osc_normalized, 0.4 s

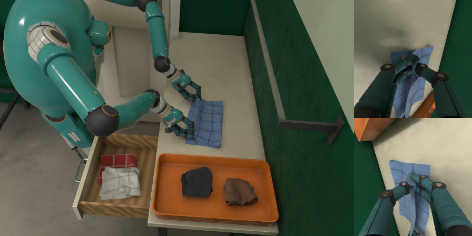R 505 -309 812, 68 -15 -72, -70 15 -70, 0, tips 0 -5 146, 12 3 147, -12 2 146. L 563 -99 815, 69 -16 -71, 69 -14 71, 0, tips 0 6 146, 12 -1 146, -12 -1 147. Base. Camera 333 -1113 1760, 9 68 -72, 99 -9 4

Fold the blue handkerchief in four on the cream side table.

[-0.023, 0.004, -0.030, 0.000, 0.000, 0.000, 1.00, 0.000, -0.033, 0.019, 0.000, 0.021, 0.009, 0.000, 0.025, 0.010, -0.021, 0.003, -0.026, 0.000, 0.000, 0.000, 1.00, 0.000, 0.031, 0.016, 0.000, -0.025, 0.009, 0.000, -0.031, 0.014, 0.000, 0.000, 0.000]
